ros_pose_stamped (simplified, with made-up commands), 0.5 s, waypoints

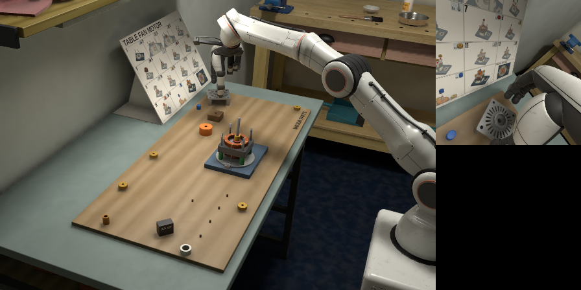R 803 -400 75, 1 -1 -100, 47 -88 2, 89, tips 21 11 177, 34 121 178, 9 122 178, -14 57 94, -30 55 85. Base. Camera 213 1103 766, 31 -81 -50, -92 -38 4
pose: {position: {x: 0.8028, y: -0.4002, z: 0.0753}, orientation: {x: 0.970, y: 0.242, z: 0.001, w: 0.008}}
gripper: {position: 0.0889}
thumb: {thumb_x: 0.0214, thumb_y: 0.0112, thumb_z: 0.1767}
index: {index_x: 0.0336, index_y: 0.1213, index_z: 0.1780}
middle: {middle_x: 0.0090, middle_y: 0.1216, middle_z: 0.1778}
ring: {ring_x: -0.0141, ring_y: 0.0570, ring_z: 0.0939}
little: {little_x: -0.0301, little_y: 0.0554, little_z: 0.0847}
base: {forward: 0.0000, left: 0.0000, turn_left: 0.000}

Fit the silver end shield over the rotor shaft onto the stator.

pose: {position: {x: 0.8031, y: -0.4011, z: 0.0476}, orientation: {x: 0.970, y: 0.244, z: 0.002, w: 0.008}}
gripper: {position: 0.0744}
thumb: {thumb_x: 0.0215, thumb_y: 0.0144, thumb_z: 0.1767}
index: {index_x: 0.0336, index_y: 0.1123, index_z: 0.1780}
middle: {middle_x: 0.0089, middle_y: 0.1117, middle_z: 0.1778}
ring: {ring_x: -0.0141, ring_y: 0.0570, ring_z: 0.0934}
little: {little_x: -0.0299, little_y: 0.0551, little_z: 0.0843}
base: {forward: 0.0008, left: 0.0002, turn_left: -0.001}
